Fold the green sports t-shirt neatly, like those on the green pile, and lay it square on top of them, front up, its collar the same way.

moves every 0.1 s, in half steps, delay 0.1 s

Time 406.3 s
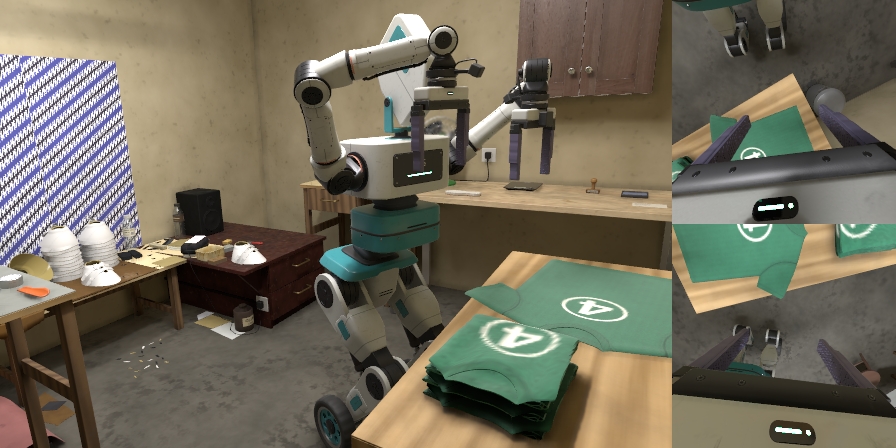C514 R558535513500600500418500443128e487486529 L628549557500600500582500558128e652496627

hold
B500500498
B500500492
B501500484
B501500476
B501500468
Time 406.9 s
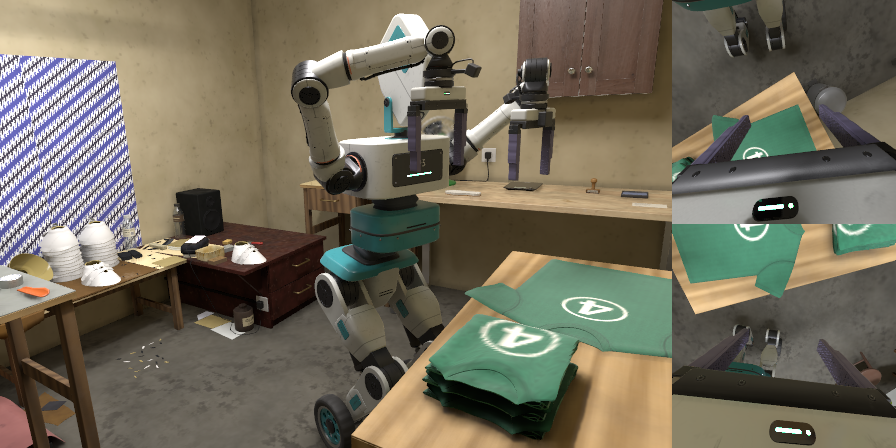C514 R556535513500600500417500445128e485486530 L626549555500600500583500556128e652496624

R498500499 L498500499 B502500461
B502500454
B502500447
B502500441
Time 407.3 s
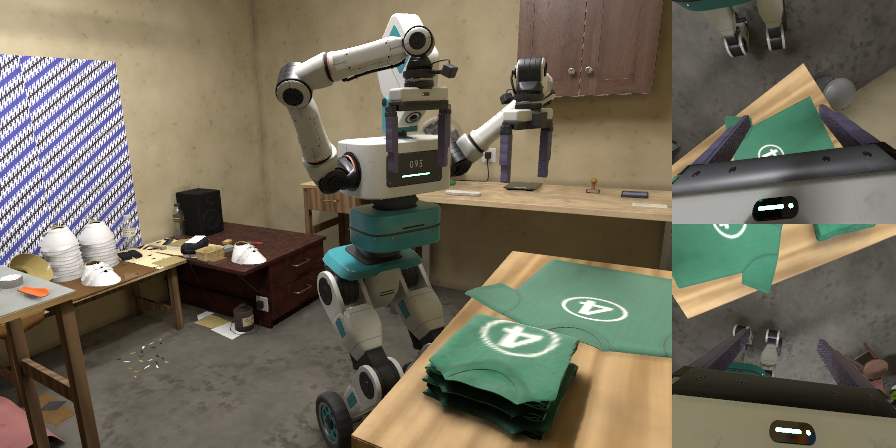C514 R543535511500600500411500455128e475486536 L618550544500600500589500546128e652496610

R497500501 B503500436
B503500431
L499500498 B503500427
B503499424
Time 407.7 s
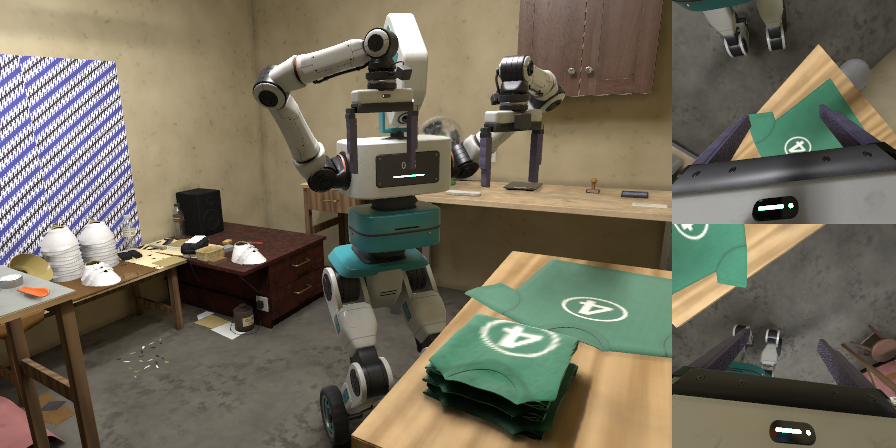C514 R522535511500600500404500473128e460486549 L603550529500600500596500528128e648496587

B503499421
B503500419
B503500418
B503500418
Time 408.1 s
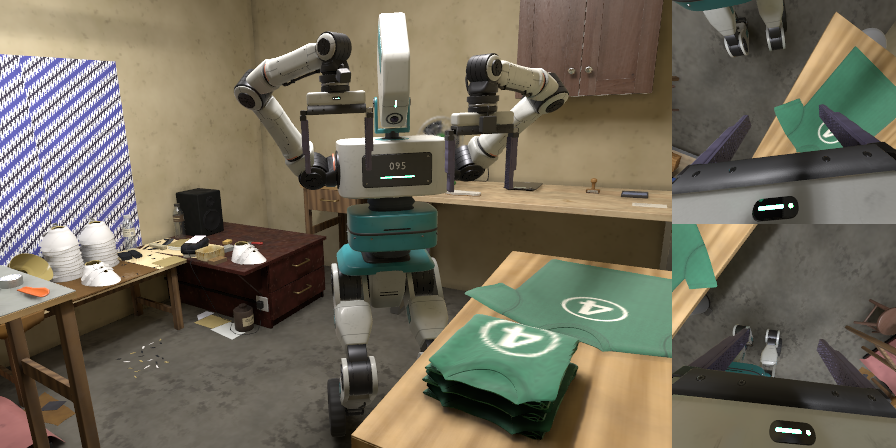C514 R497535517500600500400500496128e445486569 L579550516500600500600500504128e637496561

B503500418
B503500419
B504500421
B504500424
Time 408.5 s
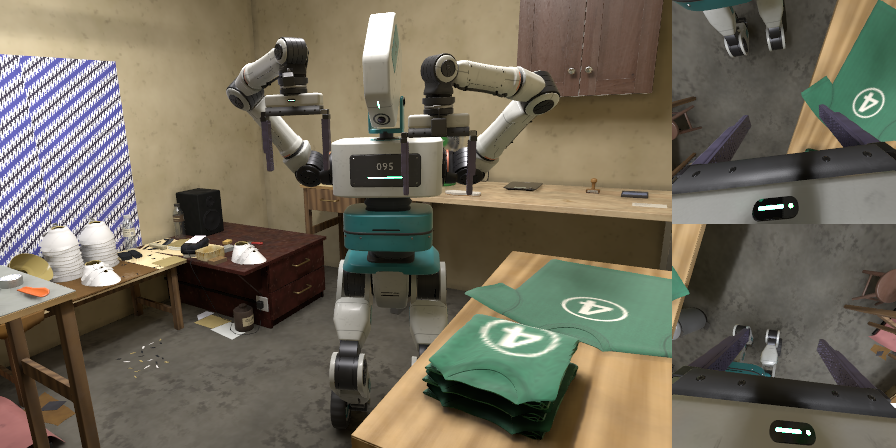C514 R473535530500600500402500521128e436486593 L552550508500600500598500479128e620496538

B503499428
B502499433
B502500437
B502500442
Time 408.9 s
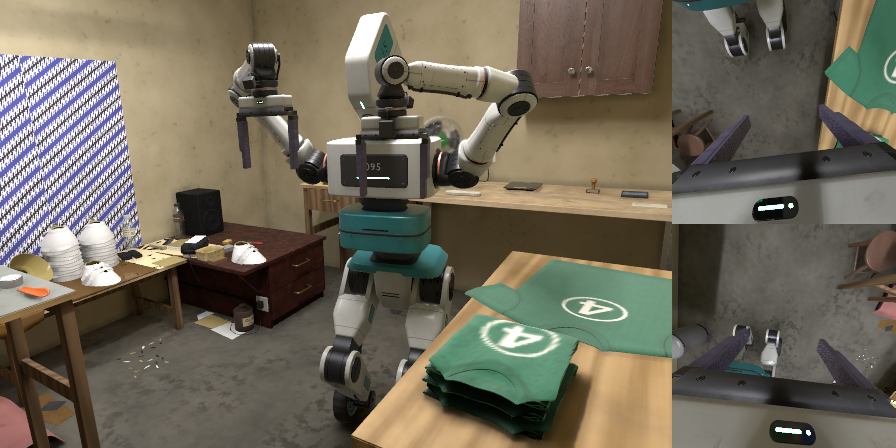C514 R455535546500600500409500542128e432486615 L527550507500600500591500458128e599496521

L502500499 B502500449
R500500500 B502500456
L503500500 B502500462
R502500499 B501500470
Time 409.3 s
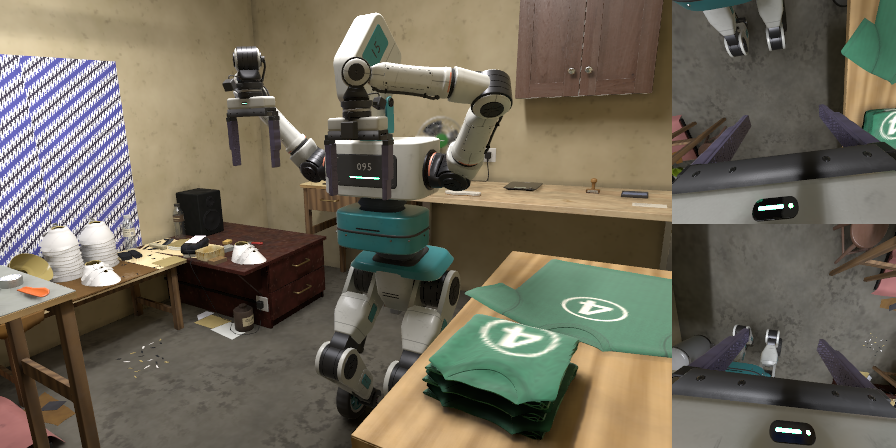C514 R444535559500600500417500556128e433486632 L509549509500600500583500444128e583496512

R502500499 B501500478
B501500485
L501500499
B505500499
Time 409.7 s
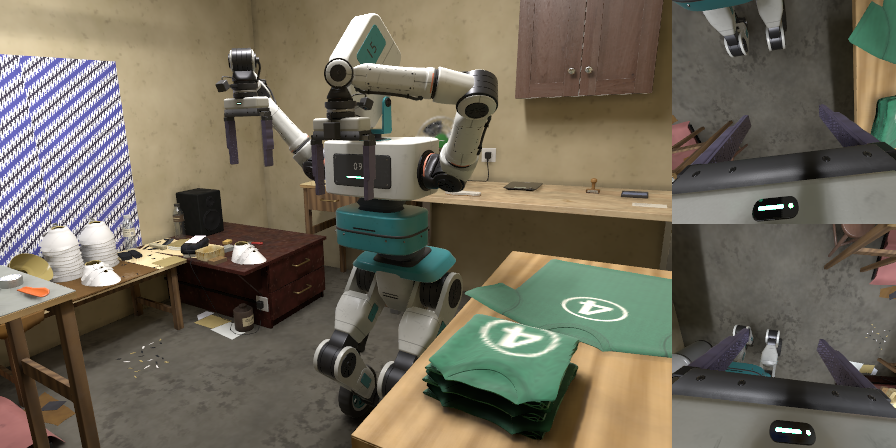C514 R440535566500600500422500562128e434486639 L502549511500600500579500438128e576496508

R501500499 B515500500
B527500500
B539500500
B549500500
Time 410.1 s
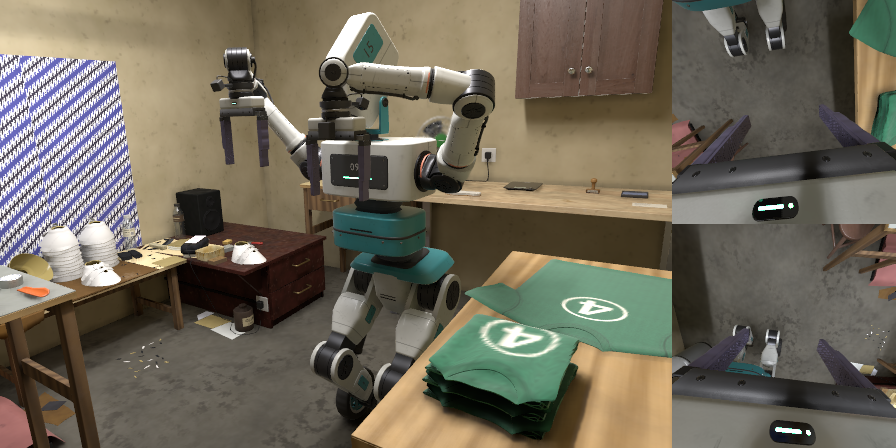C514 R437535561500600500422500562128e431486634 L498549507500600500578500438128e572496503

R499500499 B556500499
B561500499
B563500500
B563500500
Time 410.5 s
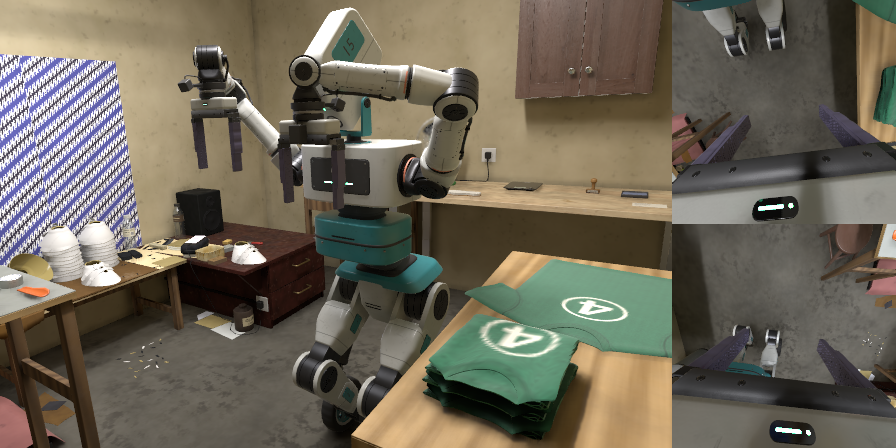C514 R422535543500600500422500562128e416486616 L483549488500600500578500438128e557496485

B561500500
B555500500
B547500500
B538500500
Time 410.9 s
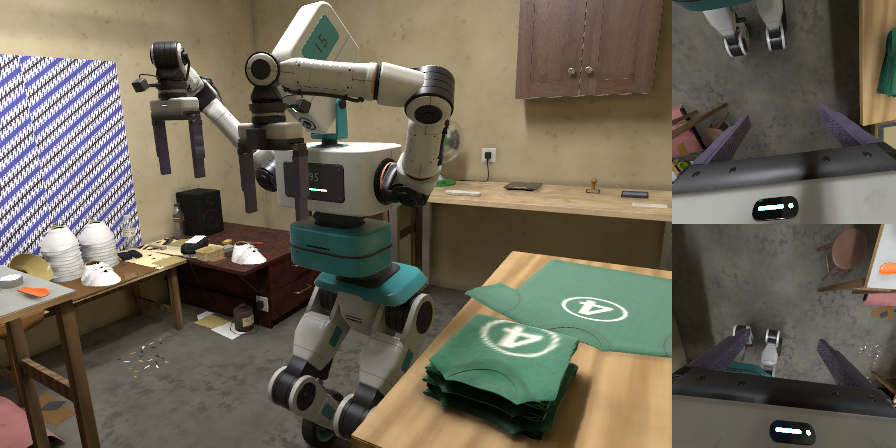C514 R405535522500600500422500562128e400486595 L466550467500600500578500438128e540496464

B527500500
B515500500
B505500501
B500500505
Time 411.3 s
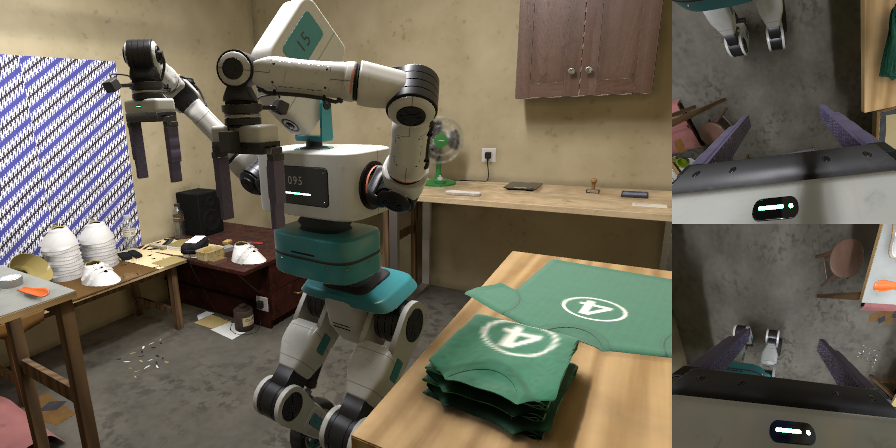C514 R397535512500600500422500562128e392486585 L458550457500600500578500438128e532496454

B499500511
B500500518
B501500525
L501500499 B502500531
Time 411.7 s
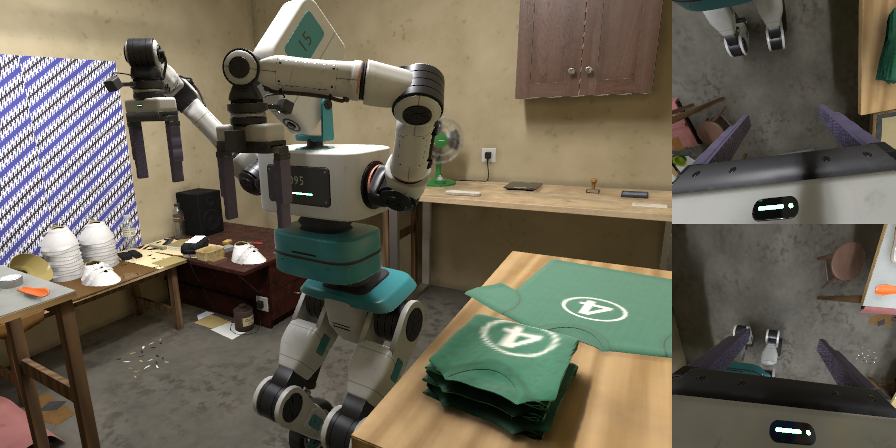C514 R399535509500600500420500560128e391486582 L462549456500600500580500440128e536496455

R502500499 B502500537
B502500543
B502500549
B502500554
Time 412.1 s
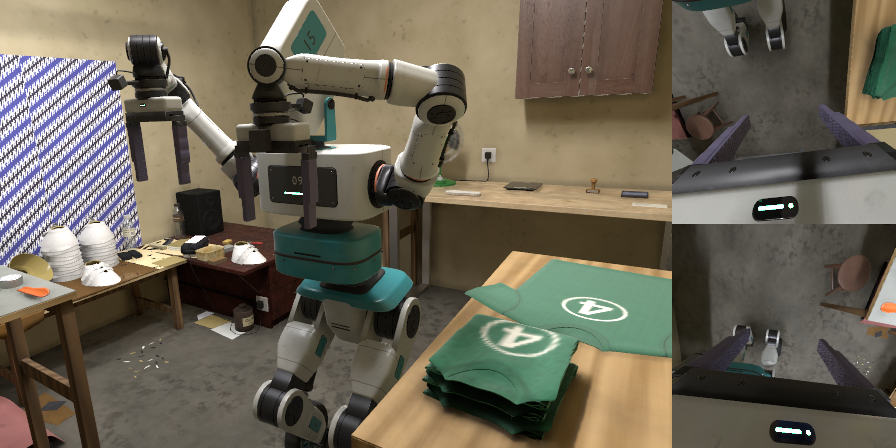C514 R405535498500600500414500551128e389486569 L473549453500600500586500450128e547496460

B502500558
B502500563
L503500501 B502500567
R501500497 B502500571
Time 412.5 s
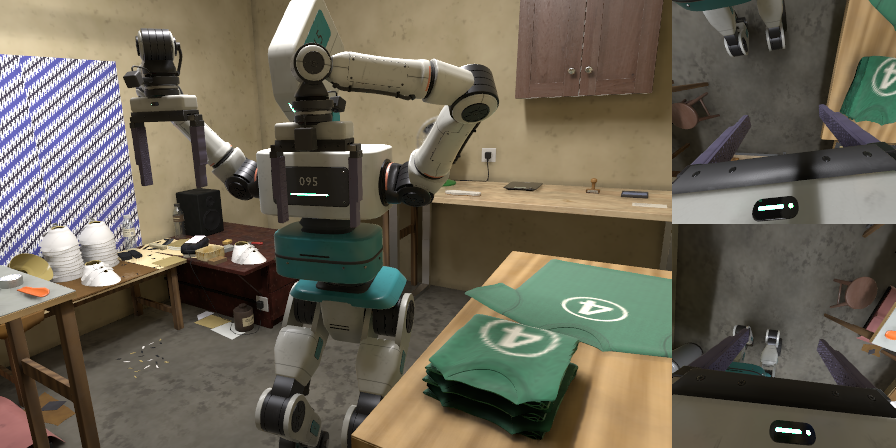C514 R417535482500600500406500535128e389486549 L492549450500600500594500466128e564496470

B502500575
B502501578
B503501580
B503500581
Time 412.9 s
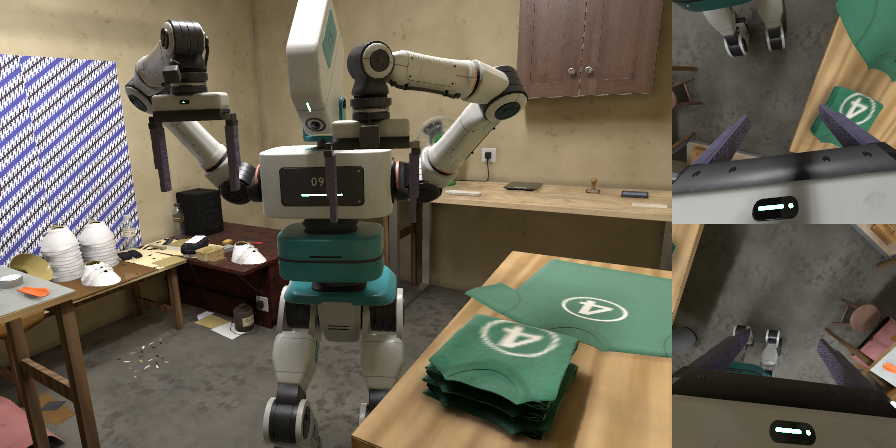C514 R436535465500600500401500513128e394486525 L517549451500600500599500488128e582496487

B503500583
B502500584
B502500584
B503500584
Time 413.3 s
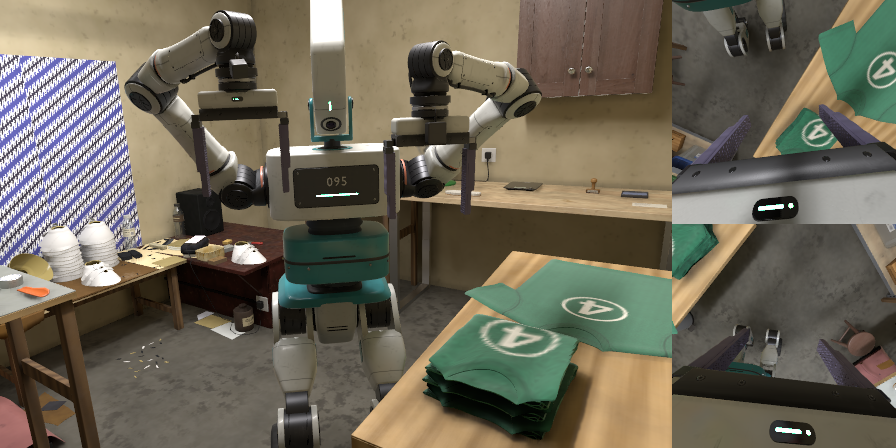C514 R462535452500600500401500488128e406486499 L544549459500600500599500513128e598496509

B503500583
B503500582
B503500581
B502500579
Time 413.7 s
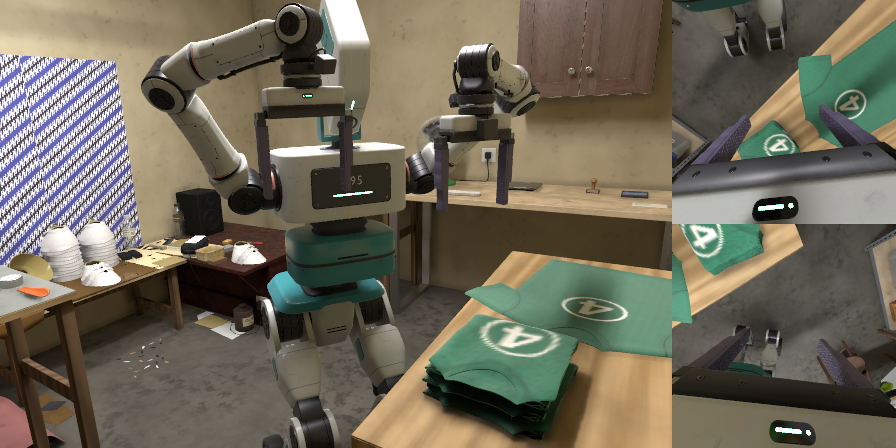C514 R490535446500600500407500463128e424486477 L567550473500600500593500537128e607496536

B502501576
B502501573
B503500569
B502500565
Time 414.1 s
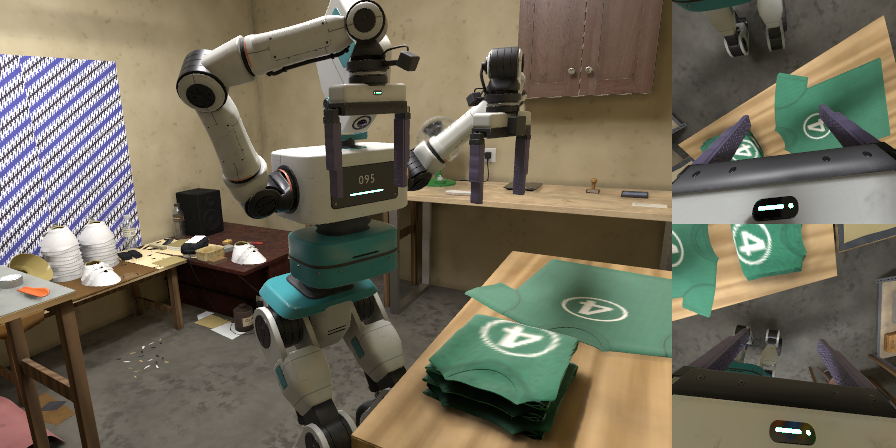C514 R516535447500600500418500442128e445486462 L585549491500600500581500558128e609496561

L498500499 B502500561
R499500502 B502500556
B502500551
R498500499 B501500545
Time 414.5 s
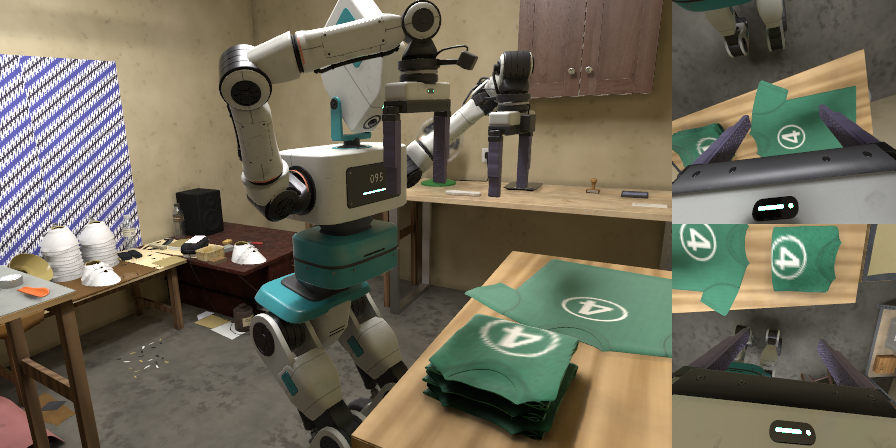C514 R536535452500600500431500428128e464486453 L596549508500600500569500572128e607496582

B501500540
B501500534
L500500497 B501500528
B501500522
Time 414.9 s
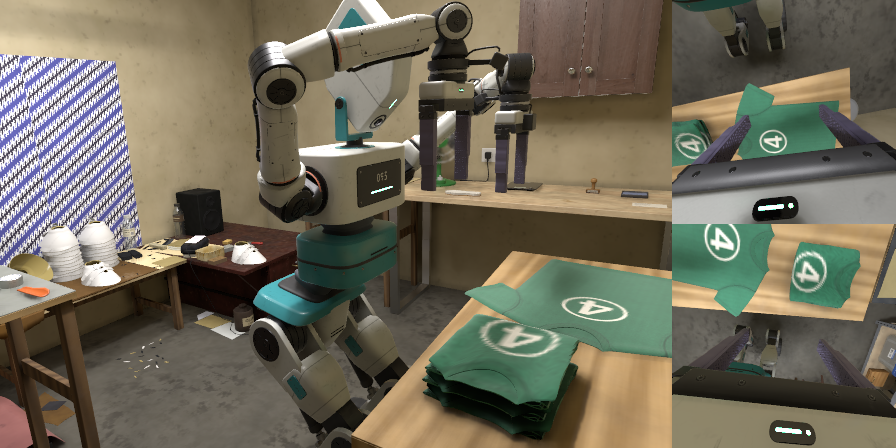C514 R549535458500600500440500420128e477486450 L602549521500600500560500580128e603496595

R499500498 B500500515
R499500498 B500500508
hold
hold
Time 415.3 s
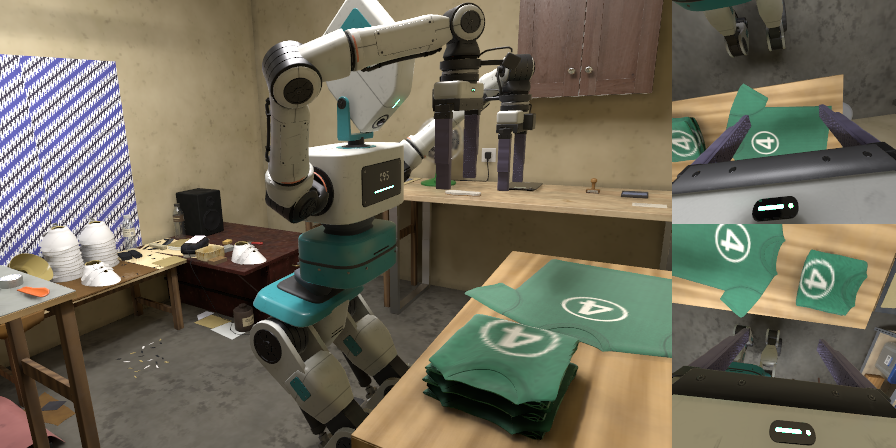C514 R554535460500600500444500417128e482486448 L603549526500600500556500583128e601496599

hold
R500494500e500494500 L500494500e500494500
R500480500e500480500 L500480500e500480500
R500464500e501464502 L500464500e500464500
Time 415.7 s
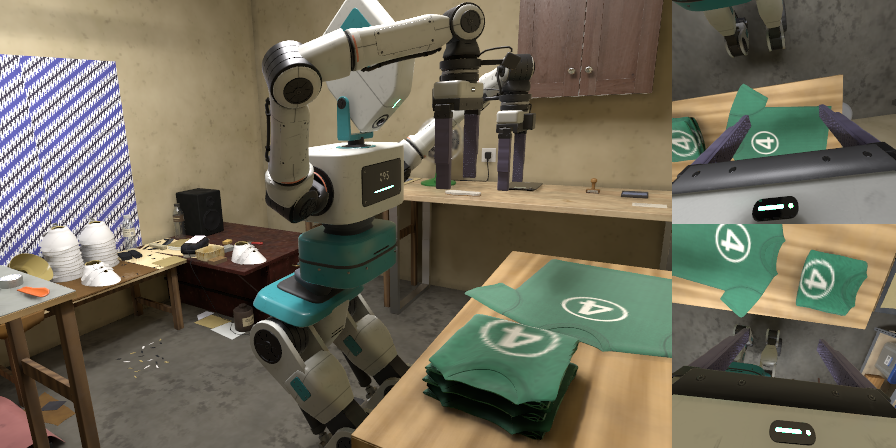C514 R554535460500600500444500417128e482486448 L603549526500600500556500583128e601496599

R500452500e501456502 L500452500e499456498
R500446500e503456503 L500446500e499454498
R500452500e501458502 L500452500e499458498
R500460500e500460500 L500460500e500460500
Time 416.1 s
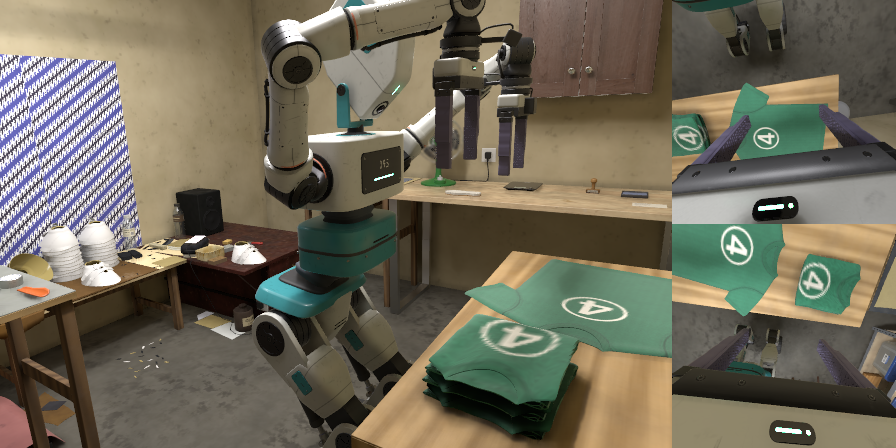C514 R554525460500600500444500417128e482477449 L603539525500600500556500583128e600487599

R500462500e500460500 L500462500e501460502
R500462500e500460500 L500460500e501460502
R500466500e499460498 L500464500e501462502
R500476500e497464497 L500476500e503466503
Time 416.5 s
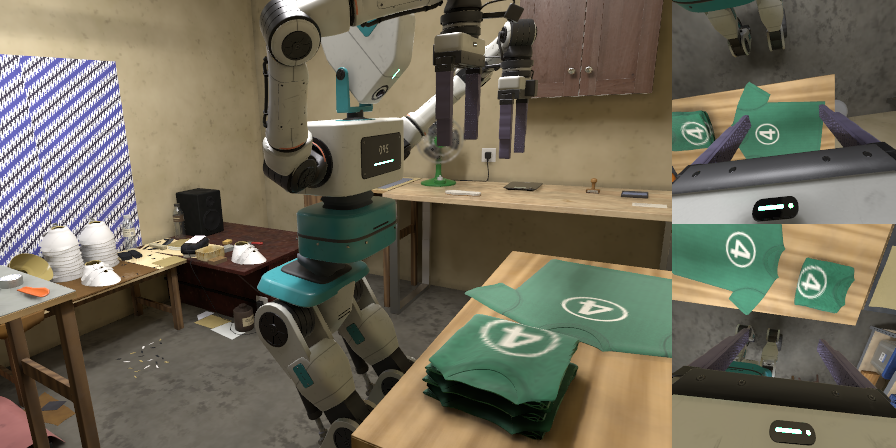C514 R554516460500600500444500417128e482468449 L603530526500600500556500583128e600478599

Re497482497
R500498500
hold
hold
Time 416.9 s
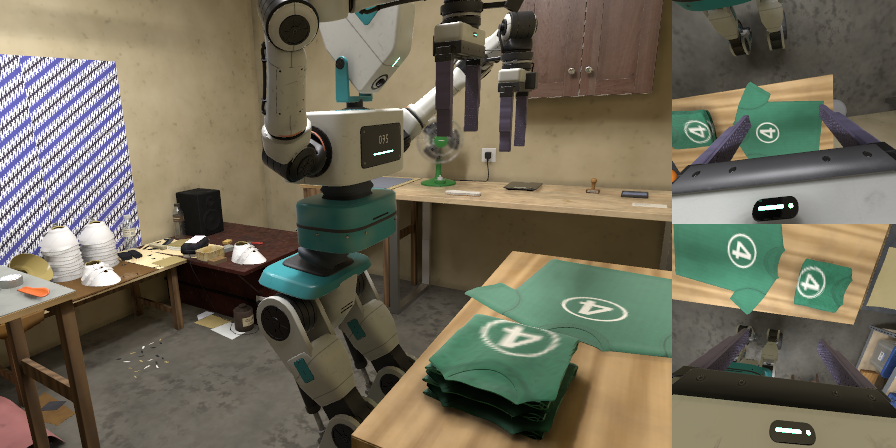C514 R554513460500600500444500417128e482463448 L603527526500600500556500583128e601474599

hold
R507514502500508500460 L510512502500492500460
R514530501500518500460 L518524503500486500460
R518540500500522500460 L524532504500482500460
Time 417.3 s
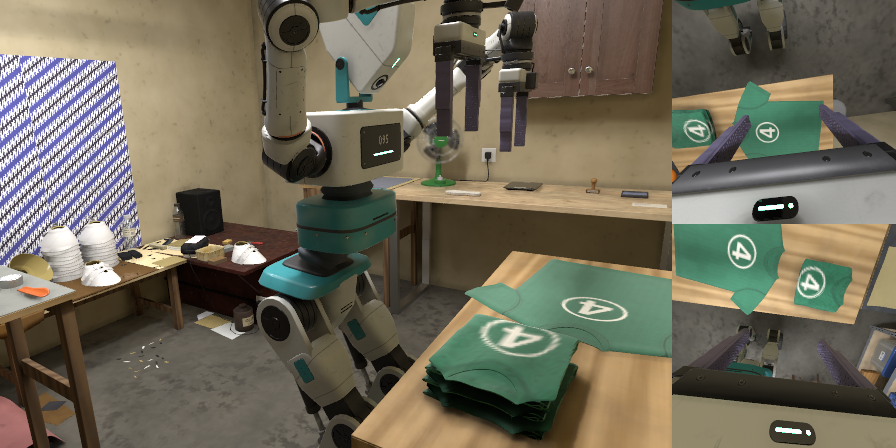C514 R554514460500600500442500418128e482464448 L604528526500600500554500584128e601474600

R520542502500524500500 L525534505500480500500
R520544502500526500460e520514486 L526536507500478500460
R523546502500526500460 L529538507500476500460
R523550502500528500460 L531542506500476500477
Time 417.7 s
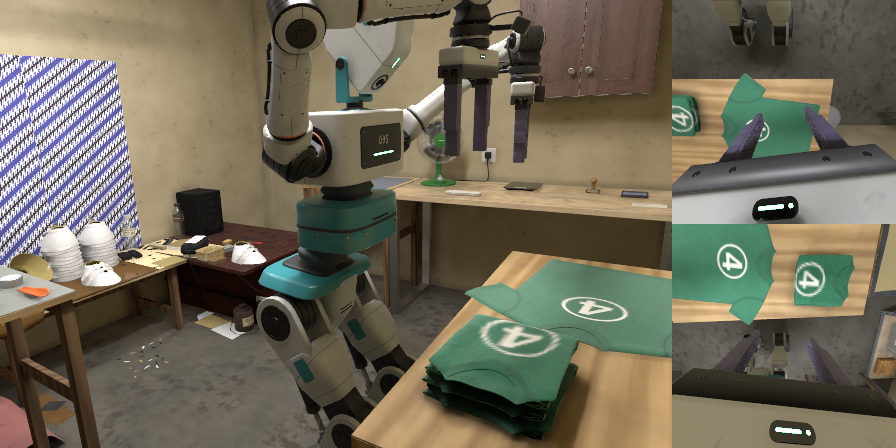C514 R558523460500600500428500430086e486465447 L609535527500600500540500591069e603477601

R523552502500530500500e521514491 L531544506500474500500
R524552504500530497500e524522485 L534544506499474498500
R525556502500532497500 L535544508499472498500e507510505
R525558502500534500500 L536548506500472500500e508512504
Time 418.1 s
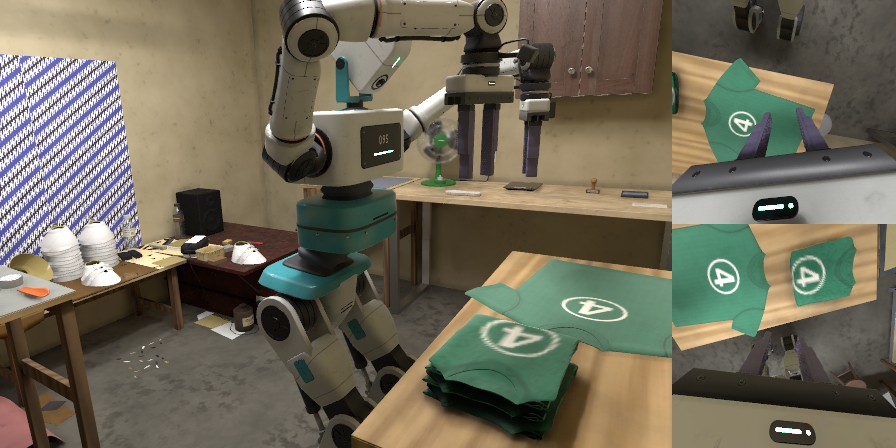C514 R564534461500600500415500448046e490469445 L616545528500600500522500598046e606481603

R528558503500534500500 L536548506500472500500e510516502
R529560504500534500500 L538550508500470500500e510518502
R527560504500534500500e532526489 L538550508500470500500
R528560503499534498500e533530486 L536550506499470498500
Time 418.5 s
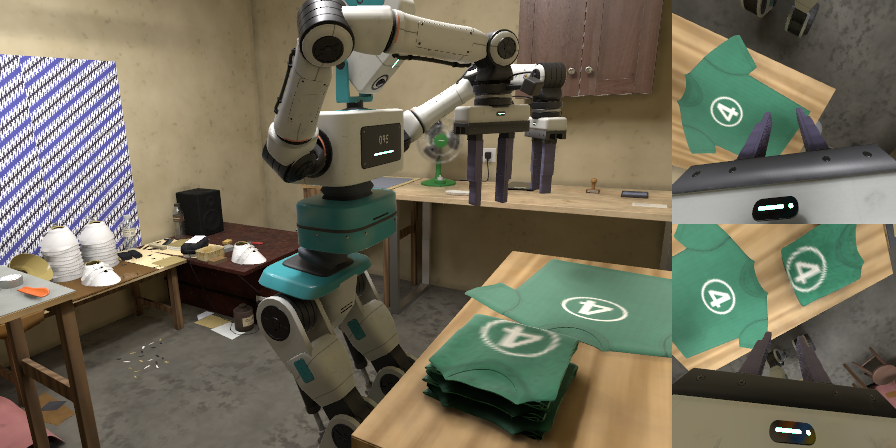C514 R570547462499600500404499472046e497471445 L624556530500600500500500600046e608484603

R530560502500534497500 L536550506499470498500
R528560503502534499500e533528493 L538550508500470500500
R527560504500536500500e533532493 L538550508500470500500
R528560503500536500500 L536550506500472500500e516534497
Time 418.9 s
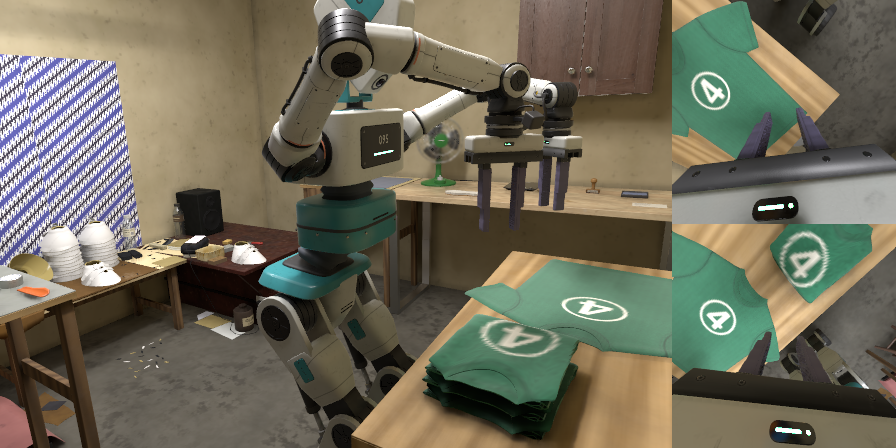C514 R576560462500600500400500498046e505477443 L632567531500600500477500597046e610488602

R528558503499534498500e533530499 L535548508500472500500e517538499
R525558502499532498500e532536495 L535546508499472498500e513530497
R525556502502532499500 L534546506499472498500
R525554502502532499500 L533546506500472500500
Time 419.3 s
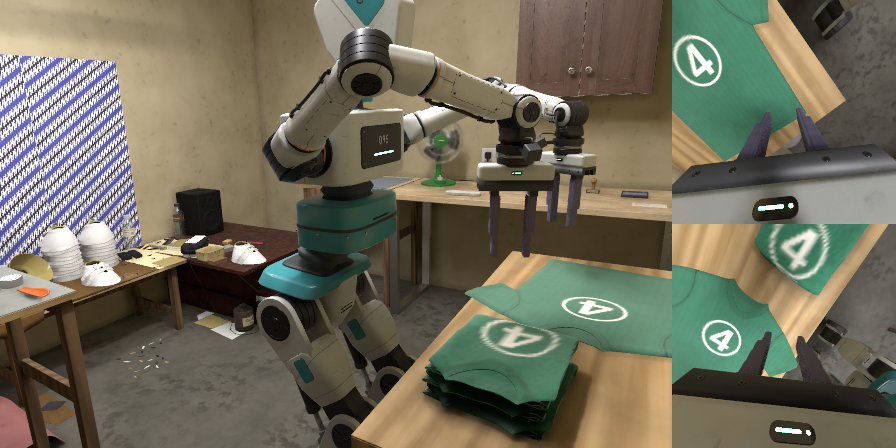C514 R582574463499600500403499524046e513484443 L640577533499600500456500590046e613495601

R525552502499530498500e531530503 L533544506500474500500e509530492
R524550504499528498500e527538498 L531540506500476497500e512536498
R521548503500528500500e525534502 L528538506500476497500
R520546502500526500500e525526508 L528538506500478500500
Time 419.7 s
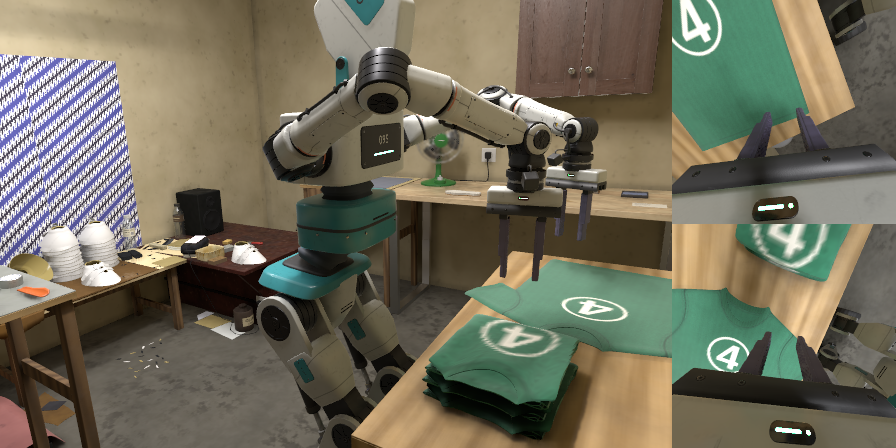C514 R587585464500600500411500546046e520491443 L647587534500600500439500579046e616502600

R520542502499524498500 L527536504500480500500
R517538502499522498500 L524532504499480498500
R515532503500518500500e515526503 L519526505499484498500
R508518501500510500500e509520498 L513516503500490500500
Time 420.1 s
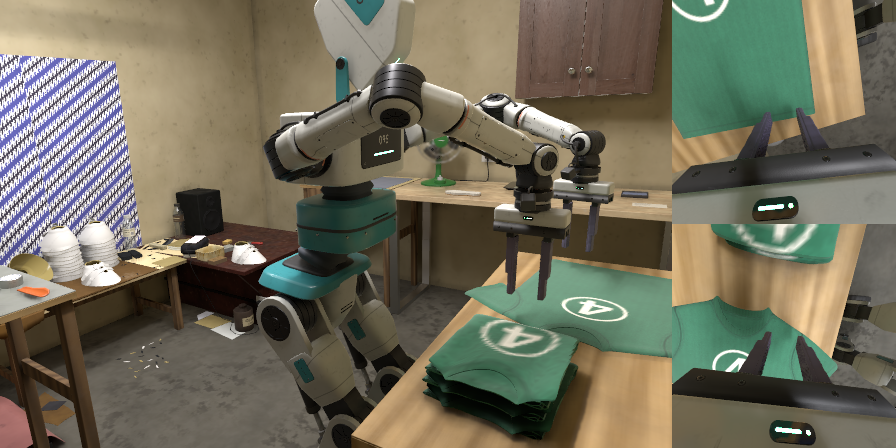C514 R591595464500600500421500562046e525497446 L653595535500600500427500568046e617507598

R503506500
hold
R500500500
hold
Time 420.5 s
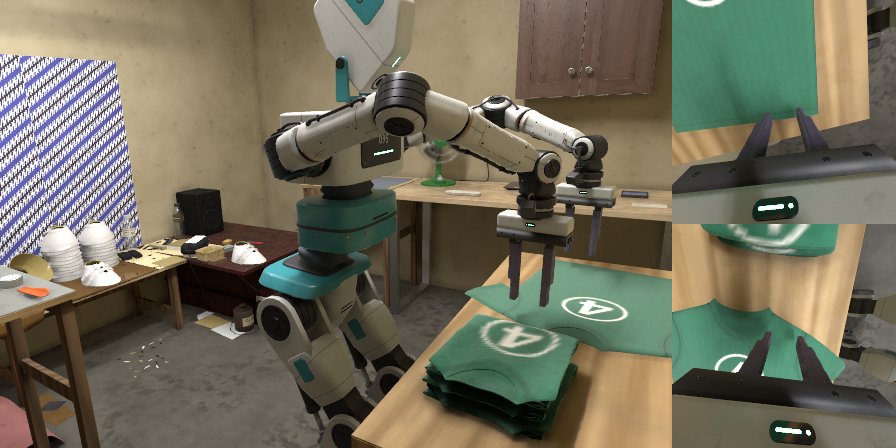C514 R592597464499600500424500565046e527499445 L654597536500600500424500565046e617508597

hold
R500504500 L500504500
R500510500 L500508500
R500516500 L500516500
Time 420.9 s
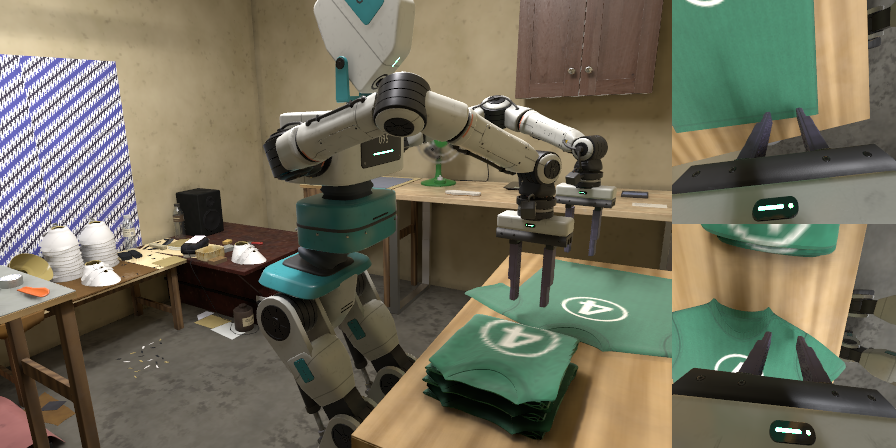C514 R592598464500600500424500565046e527500445 L654598536500600500424500565046e617508597

R500522500 L500522500
R500526500 L500526500
R500526500 L500526500
R500526500 L500526500
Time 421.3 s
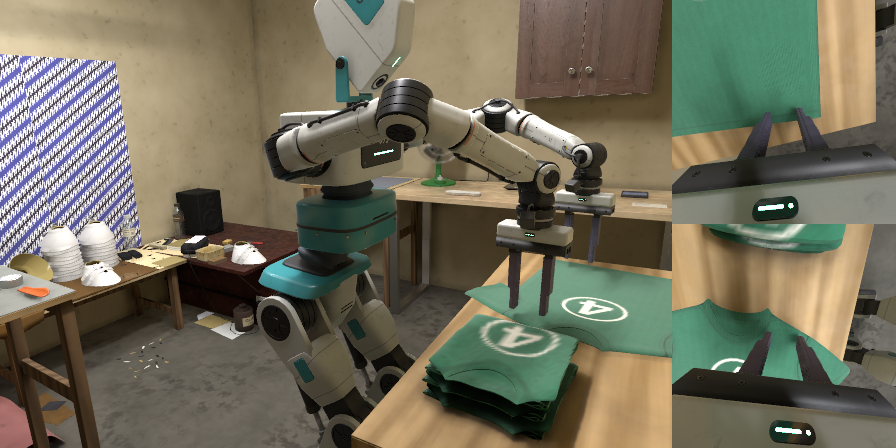C514 R592603464499600500424500565046e528502445 L654602536500600500424500565046e618510596

R500524500e501520494 L500524500
R500518500e498522491 L500518500
R500510500e496516493 L500510500
R500506500500502500497 L500506500
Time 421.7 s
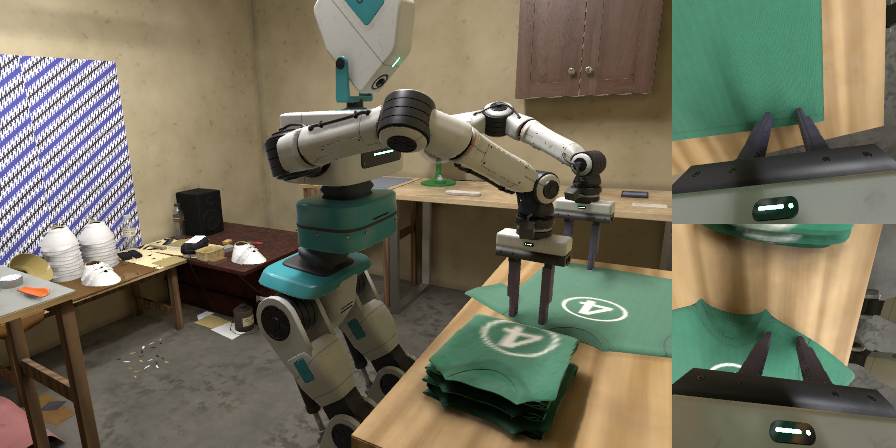C514 R592607464500600500424500565046e528506444 L655607536500600500424500565046e618512595

hold
hold
R499506498500500500509
hold
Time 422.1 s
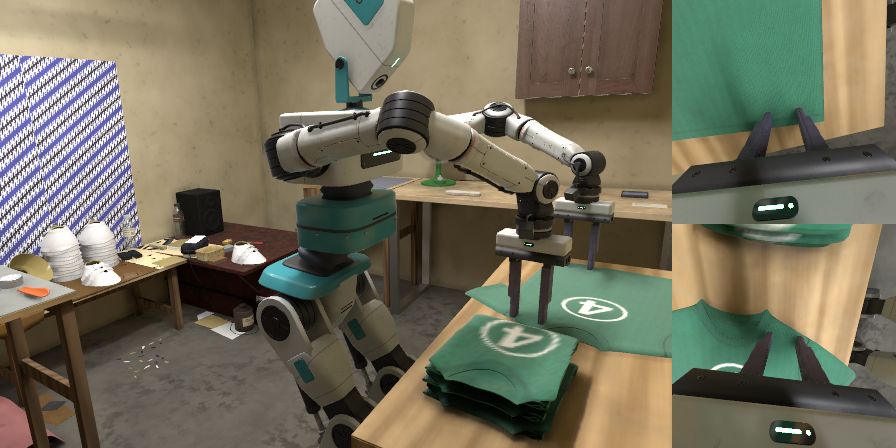C514 R592607464500600500425500566044e528507444 L655607536500600500424500565046e618513595

hold
R497506500501500502497 L500504500500500500497
hold
hold
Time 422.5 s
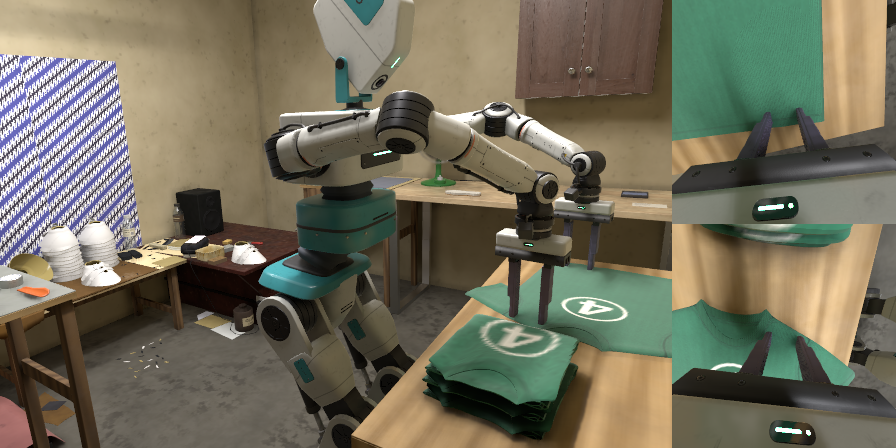C514 R592607464500600500425500566045e528507444 L655607536500600500424500565046e618513596

R500506500500500500497
L500504500500500500497
R497506500500500503497
L500504500500500500497
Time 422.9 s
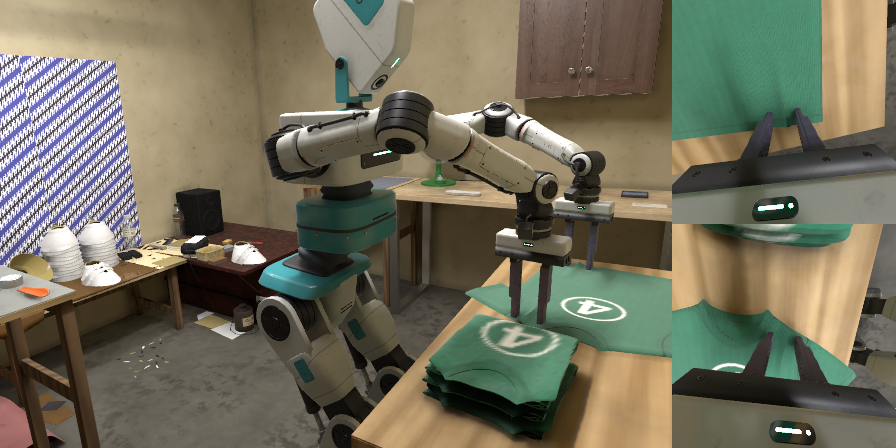C514 R593607464501600500425500566037e528507444 L655607536500600500424500565040e618513596

R497506500500500500497
L500504500500500500497
R497506500501500502497
L500504500500502500497
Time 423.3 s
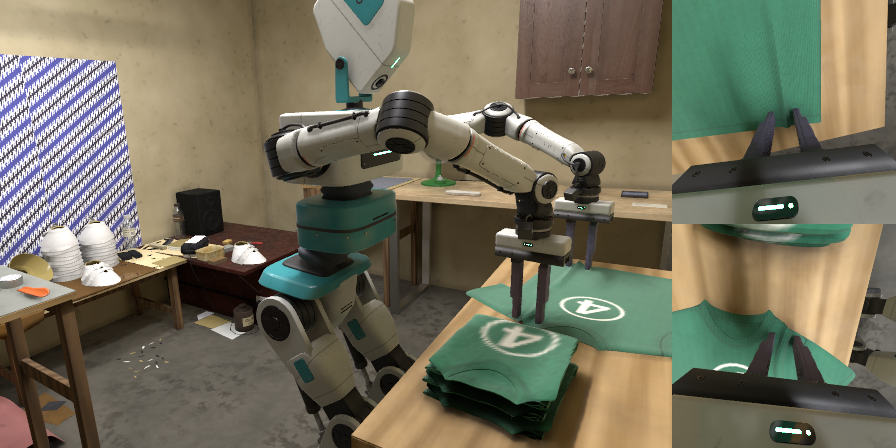C514 R592607464501600500425501566031e528507444 L655607536500600500424500565034e618513596

R498506501498500501497
L500504500500500500497
R497506500501500502497
L501504502501500502497
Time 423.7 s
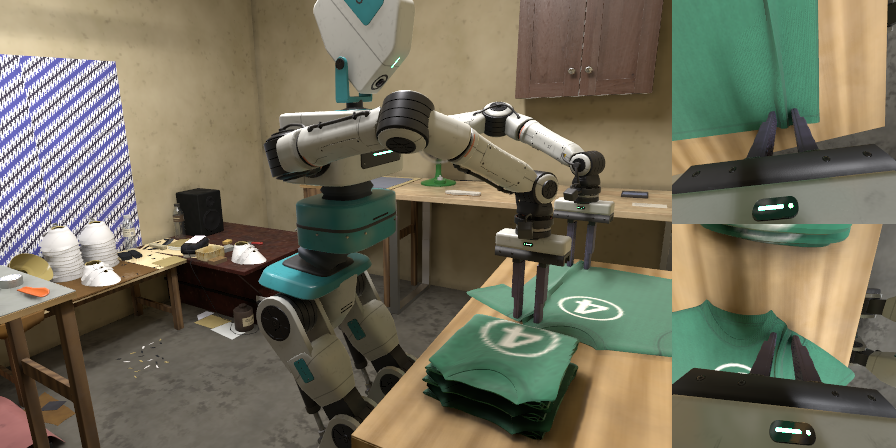C514 R592607464500600499425501566025e528507444 L655607536501600500424501565029e618513596

R499506498501500502497
L500504500500500500497
R497506500498500501497
L498504501500500500497
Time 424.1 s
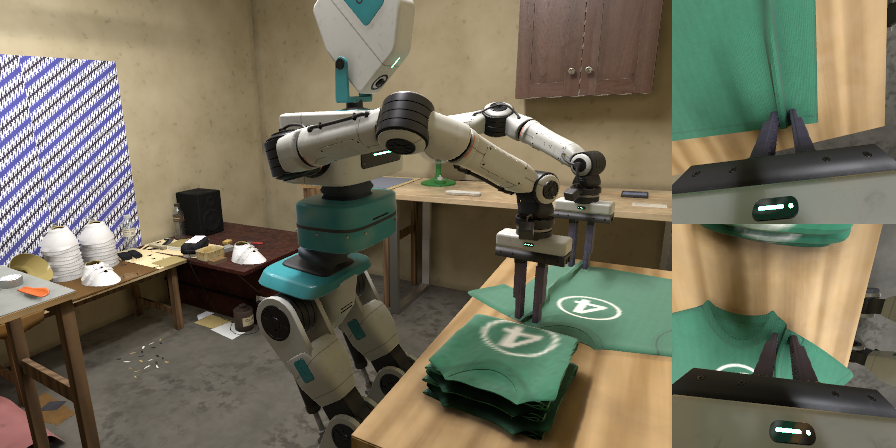C514 R592607464500600500425500566020e528507444 L655607536500600500424500565023e618513595

R498506501500500500497
L501504502500500500497
R499506498501500502497
L501504502500500500497
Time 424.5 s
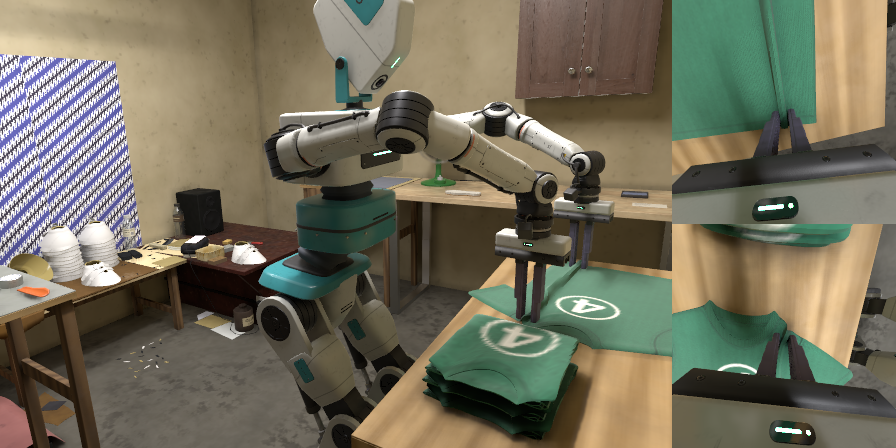C514 R592607464501600500425501566014e528507444 L655607536501600500424501565017e618513596

R497506500500500503497
L500504500501500502497
R497506500500500500497
L500504500500500500497
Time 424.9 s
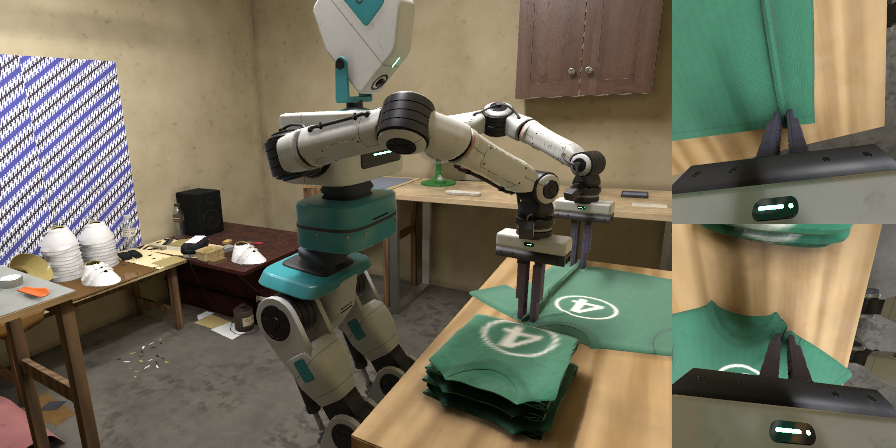C514 R592607464500600500425500566008e528507444 L655607536500600500424500565012e618513596

R499506498500500500497
L501504502500500500497
hold
hold
